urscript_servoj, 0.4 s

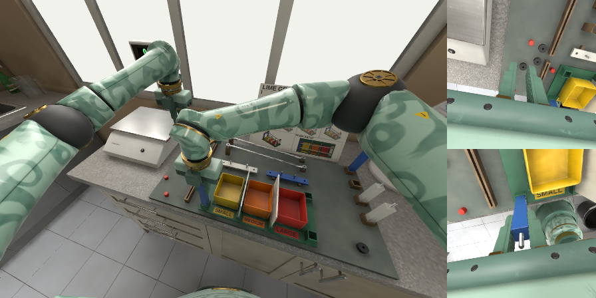R joints 105 -1 -104 95 -107 89 -97, 363 76 141, -1 0 -100, -26 -97 0, 19. L joints 90 21 -69 58 123 -131 -113, 597 191 212, 0 0 -100, -26 -97 0, 16. Torso joints 400. Base. Camera 128 4 531, 72 3 -70, 4 -100 0
servoj([1.8246, -0.0239, -1.8151, 1.6615, -1.8610, 1.5573, -1.6983]) # right
rq_move(210) # right
servoj([1.5662, 0.3643, -1.2002, 1.0164, 2.1493, -2.2876, -1.9642]) # left
rq_move(218) # left
set_torso([0.400])
set_base([0.000, 0.000, 0.0000])

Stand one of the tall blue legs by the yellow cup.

servoj([1.8179, -0.0257, -1.8202, 1.6621, -1.8664, 1.5510, -1.6917]) # right
rq_move(180) # right
set_base([0.000, 0.000, 0.0004])
